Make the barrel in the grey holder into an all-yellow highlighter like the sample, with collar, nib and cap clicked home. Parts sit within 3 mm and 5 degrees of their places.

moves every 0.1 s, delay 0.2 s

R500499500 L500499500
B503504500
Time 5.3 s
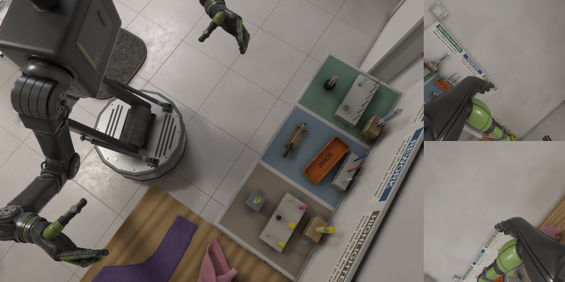C574 R434673250589483543542494410096t515488623i521606624m504606625r487607622l472604602e379741299 L507685376469487406406517528096t515512623i521394624m504394625r487393622l472396602e462697493

B510513500
B520525500
B528536500
L507503506 B533543500
B534544500
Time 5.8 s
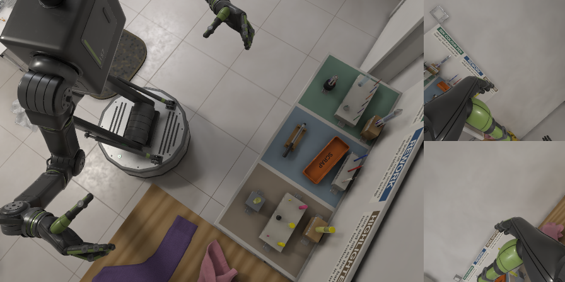C574 R442673257589483543542494410096t515488623i521606624m504606625r487607622l472604602e388741307 L515684383469487406406518528096t515512623i521394624m504394625r487393622l472396602e471696501

R499500500 B531541500
B525532500
B516521500
B507508500
hold
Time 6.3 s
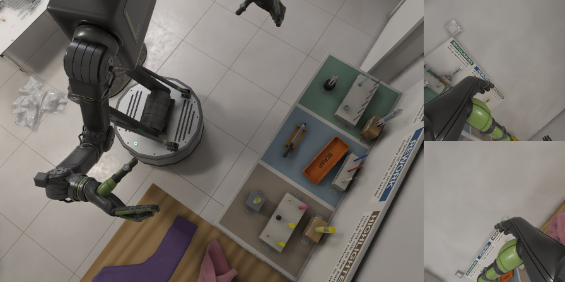C574 R463672275589483543542494410096t515488623i521606624m504606625r487607622l472604602e407741323 L536685401469486406406517528096t515512623i521394624m504394625r487393622l472396602e490697517

hold
hold
hold
hold
hold
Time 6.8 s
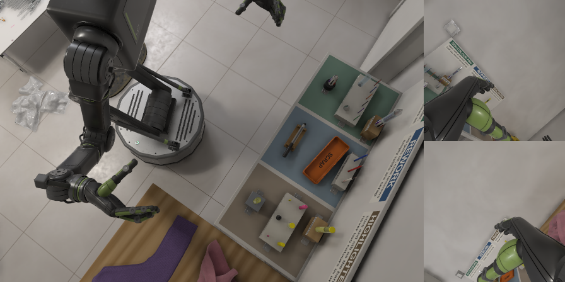C574 R461673273589483543542494410096t515488623i521606624m504606625r487607622l472604602e407741323 L535685400469487406406517528096t515512623i521394624m504394625r487393622l472396602e490697517

hold
hold
hold
Ri499500500m500493500r500499500
Ri497500500m500467494r500480501l501492504
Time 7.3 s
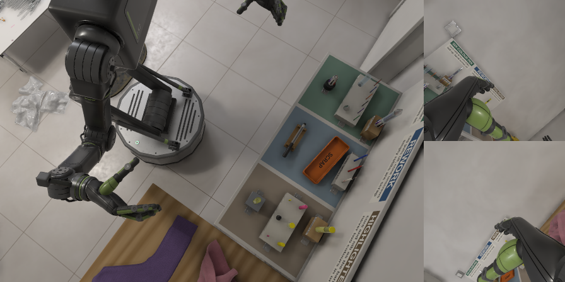C574 R462673274589483543542494410096t515488623i521606624m504606625r487607622l472604602e407741323 L535685400469487406406517528096t515512623i521394624m504394625r487393622l472396602e490697517

Ri495500500m501445473r501448487l503463506
Ri495500500m502450457r502438457l507439486
Rm502473461r502459447l506448460
Rl504474456
Rm501497492r501499488l500497475
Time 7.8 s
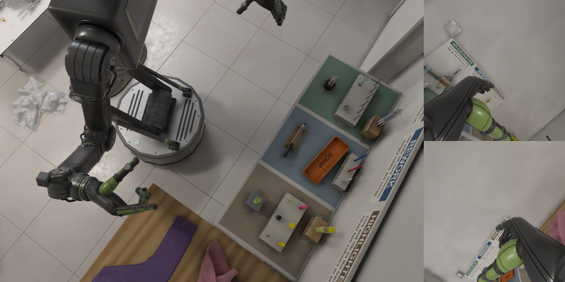C574 R462673274589483543542494410072t515488623i515605624m506544581r489540575l479539578e407741323 L535685400469487406406517528096t515512623i521394624m504394625r487393622l472396602e490697517

Rm500500495r501500498l501500492
Rr500500498l501500498
Rr500501496l500500496
Rr500500498l500500498
Rr500500499l500500498
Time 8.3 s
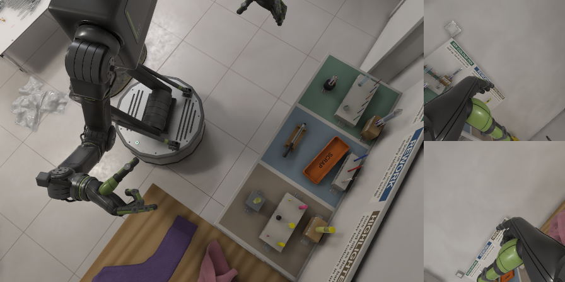C574 R462673274589483543542494410072t515488623i515605624m506544575r490540567l479539561e407741323 L535685400469487406406517528096t515512623i521394624m504394625r487393622l472396602e490697517

Rl500500499
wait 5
R508503498500501502500t500504501i500492501
R517507494499502504500t500512502i500483502
R528512489499504507500t500512501i500484501
R537516485499506509500t500512500i500487500
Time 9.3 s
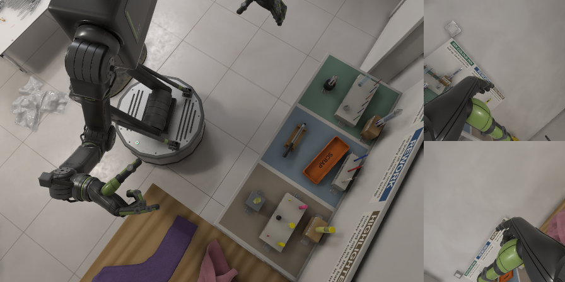C574 R465674272590486541541495409062t515493624i515596625m506544575r490540567l479539560e407741323 L535685400469487406406517528096t515512623i521394624m504394625r487393622l472396602e490697517

R542519483499506510500t500510500i500488500
R544520483499506511500t500511500i500488500
R544521483499507512500t500512500i500495500e514497488
R544522482499507512500t500510500i500495500e518497488
R544522482499507511500t500499500i500498500e519497487
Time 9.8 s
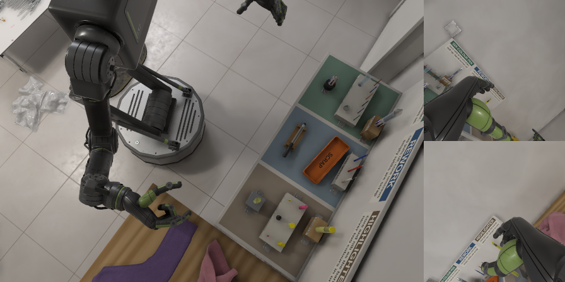C574 R490687262595506531531500405032t515513625i515577625m506544575r490540567l479539560e412740318 L535685400469487406406517528096t515512623i521394624m504394625r487393622l472396602e490697517

R543522483498507511500t501511498i502483497m500500498r500501498l500500498e521496487
R543523483498507512500t500503500i500499500m500500499r500500499l500500499
R543523483499507512500t499504500m500500501
R543523483499508511500m500500501r500500501
R542524482499508511500
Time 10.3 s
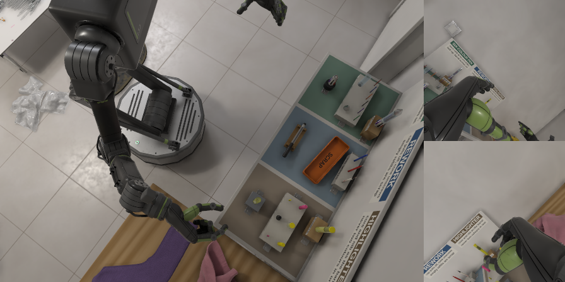C574 R512699254595525521521503402023t515519624i516572625m506544574r490540565l478539559e424738311 L535685400469487406406517528096t515512623i521394624m504394625r487393622l472396602e490697517

R541525483499507511500
R541526483499507511500
R541527483498507512500
R540528484498507512500
R539530485499507511500
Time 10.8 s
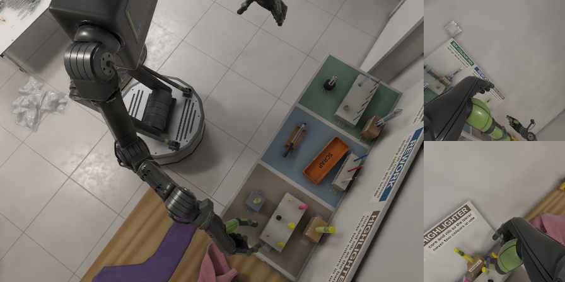C574 R535715244589545509509503400024t515519624i515574625m506544574r490540566l478539559e441733307 L535685400469487406406517528096t515512623i521394624m504394625r487393622l472396602e490697517

R537532485499507511500
R533534487499507510500
R527534490499507510500
R518529494499505508500
R509521497499503505500
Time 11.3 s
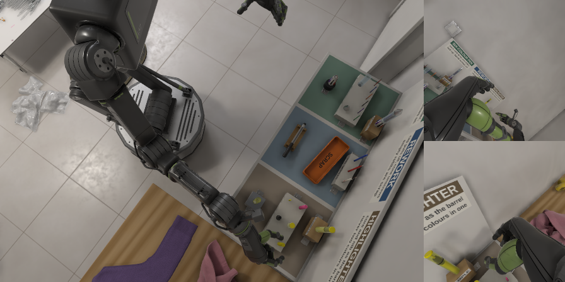C574 R553733237579562498497501400024t515519624i515574625m506544574r490540566l478539559e459726308 L535685400469487406406517528096t515512623i521394624m504394625r487393622l472396602e490697517

R502512500500502502500
hold
R499498500
hold
R499499501t501506500i500495500
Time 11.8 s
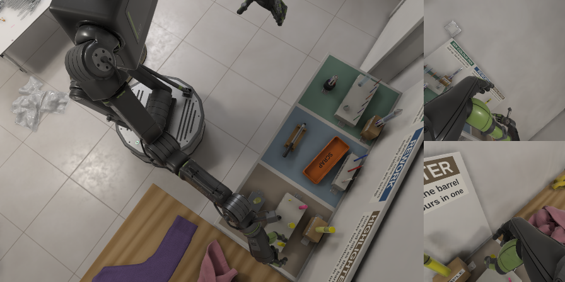C574 R556740236576565495494500400024t515519624i515574625m506544574r490540566l478539559e462725309 L535685400469487406406517528096t515512623i521394624m504394625r487393622l472396602e490697517

R499501503500500501500
R499504506t500506500i499495500
R498507507500500501500t500505500i500495500
R498509506500500501500t500504500i500495500
R499510504t500504500i500494500
R499510503t500504500i500495500
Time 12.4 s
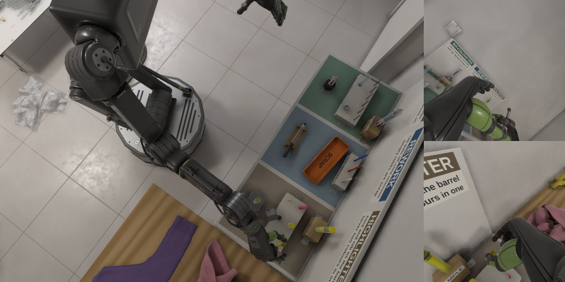C574 R556742238575566495494500400013t515527625i515568626m506544574r490540566l478539559e462726311 L535685400469487406406517528096t515512623i521394624m504394625r487393622l472396602e490697517

R499507501t499504500i500494500
R499503500t500505500i501494500
R499501500t500505500i501494500
Rt500505500i501494500
Rt500501499i500498499
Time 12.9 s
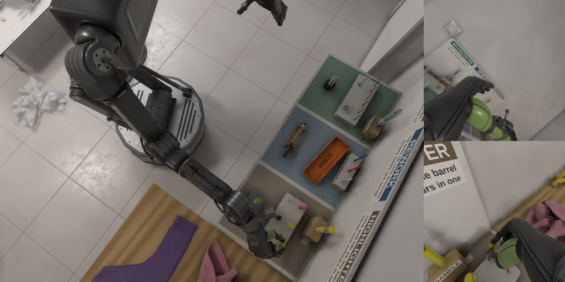C574 R556747238575567495494500400002t515534625i516558626m506544574r490540566l478539559e461727311 L535685400469487406406517528096t515512623i521394624m504394625r487393622l472396602e490697517

Rt500506498i500494498m500500498r500500498l501500499
Rm500500497r500500497l501501498
R499498501t500507498i501494498m500500497l501500497
R499495501m500500497r500500497
R499490500t501507498m500500497r500500497l500500498
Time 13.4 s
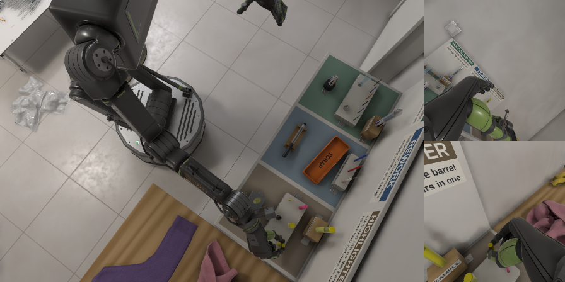C574 R556747239574567496494500400001t515534624i516557626m506544572r490540564l479539557e461727311 L535685400469487406406517528096t515512623i521394624m504394625r487393622l472396602e490697517

R499484500t501506498m500500497r500500497l500501498
R499478502
R495471509500498500500m500500497r500501498l500501499
R490466518500496500500
R484465528500494501500e486509501
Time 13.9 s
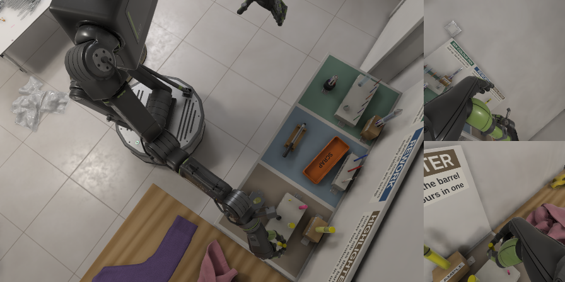C574 R555739239575567496494500400001t515535624i516557625m506544568r490540560l479540554e461727311 L535685400469487406406517528096t515512623i521394624m504394625r487393622l472396602e490697517

R481466536500493501500e484511503
R478469541500493500500e484512507
R477474544500493500500e484513509
R478481543500494500500e484513510
R479489540500494501500
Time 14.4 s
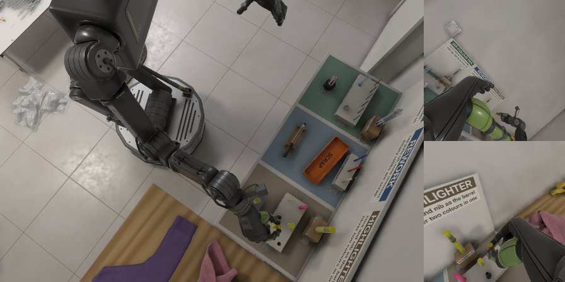C574 R546722256574567503505500400001t515535624i516557625m506544566r490541559l479540554e453733314 L535685400469487406406517528096t515512623i521394624m504394625r487393622l472396602e490697517

R485499530500495501500
R491507518501496500500
R496507507
R498502502
hold
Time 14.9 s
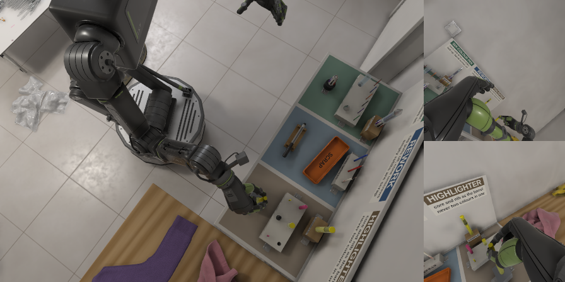C574 R537720272573567509513500401001t515535624i516557625m506544566r490541559l479540554e447738318 L535685400469487406406517528096t515512623i521394624m504394625r487393622l472396602e490697517

R499499500
hold
hold
hold
R498498500
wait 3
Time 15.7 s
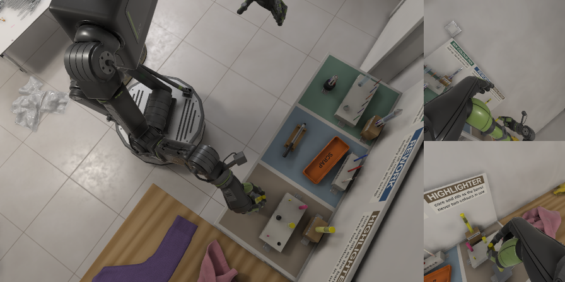C574 R537720272573567510513500401001t515535624i516557625m506544566r490541559l479540554e447738318 L535685400469487406406517528096t515512623i521394624m504394625r487393622l472396602e490697517

R498502500499500499500
R497505500498500498500
R497506500
R498504500
R499502500
hold
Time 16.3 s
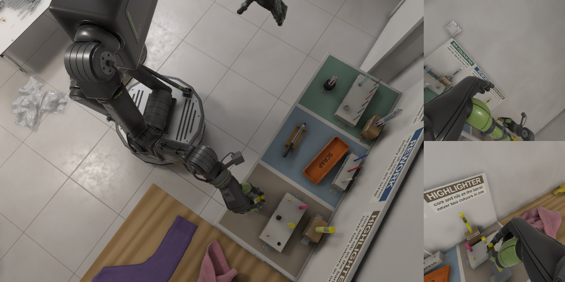C574 R536723272575566509513498401001t515535624i516557625m506544566r490541559l479540554e444739320 L535685400469487406406517528096t515512623i521394624m504394625r487393622l472396602e490697517

hold
hold
R499508500
R499518500
R499525500
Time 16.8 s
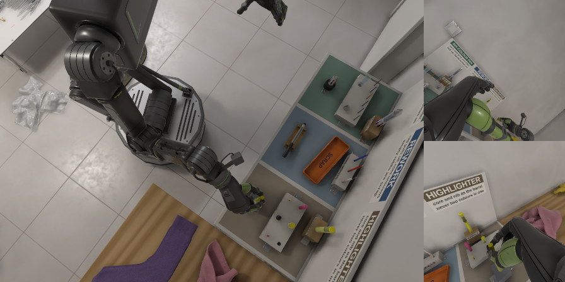C574 R536726272574566509513498401001t515535624i516557625m506544566r490541559l479540554e443740320 L535685400469487406406517528096t515512623i521394624m504394625r487393622l472396602e490697517

R500526500
R500523500
R499518500
R499510500
hold
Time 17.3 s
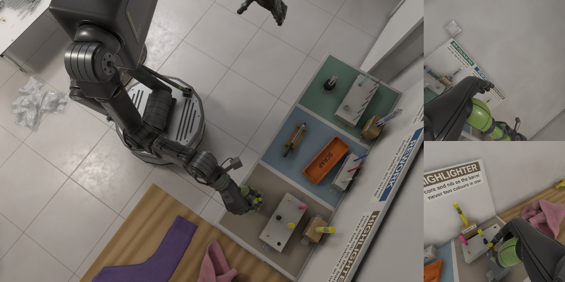C574 R537738272574566509513498401001t515535624i516557625m506544566r490541559l479540554e439742325 L535685400469487406406517528096t515512623i521394624m504394625r487393622l472396602e490697517

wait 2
R499498501t500503499i500497499
R499497501t501500500i500499500
R499497500t500498500i500502500
R500496500t500496500i500504500
R501491498499499500500t500490500i499512500m500500502r500500502l500500501
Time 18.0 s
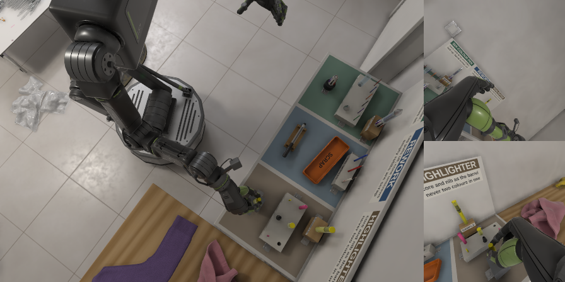C574 R537737272575566509513498401003t515533624i516558626m506544566r490541559l479540554e439742325 L535685400469487406406517528096t515512623i521394624m504394625r487393622l472396602e490697517

R505487496t500489500i499514500r500499503l500499503
R513490489500498500500t500492500i499510500m500500502r500498503l500499504e512491484
R522498483501497501500m500500502r500499503l501499504
R528509478501496501500t500499500m500500502l500500502
R530519477500496500500m500500502r500500502l500500501
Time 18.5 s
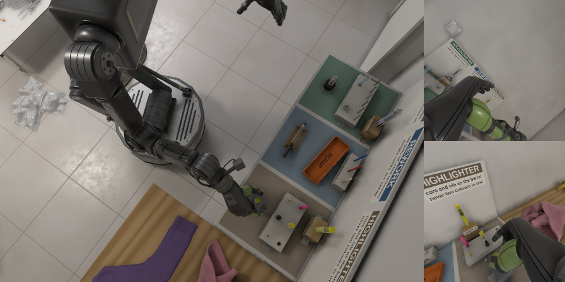C574 R543734268574567511516498401021t515522624i515572626m506544569r491539563l479539558e444739319 L535685400469487406406517528096t515512623i521394624m504394625r487393622l472396602e490697517

R526527480500496500500m500500502l500500501
R519529485500496501500m500500502r500500502
R510525491500497501500m500500502
R504518496500498500500m500500502
R501510499m500500502
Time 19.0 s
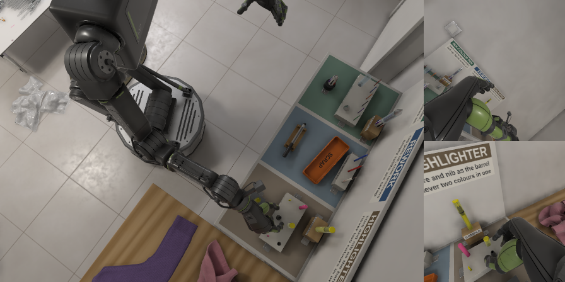C574 R555748259571568517524499403021t515521624i515572626m506544572r491539566l479539560e451733313 L535685400469487406406517528096t515512623i521394624m504394625r487393622l472396602e490697517

Rm500500502r500501500
hold
hold
hold
hold
R499499501
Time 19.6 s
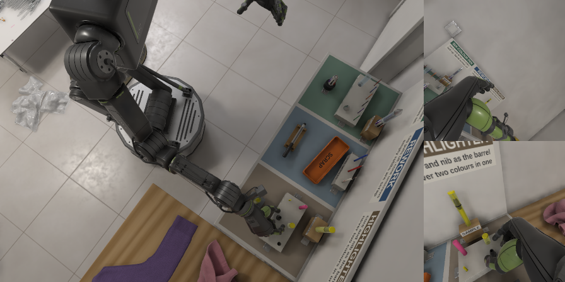C574 R556751259571568518524499403021t515521624i515572626m506544574r491540566l479539560e452733313 L535685400469487406406517528096t515512623i521394624m504394625r487393622l472396602e490697517

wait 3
R500502501t500505500i500494500
R500507502
R500509502i500494500
R499509501t500504500i500494500
R499506501t500504500i501494500
R499504501t500504500i501493500
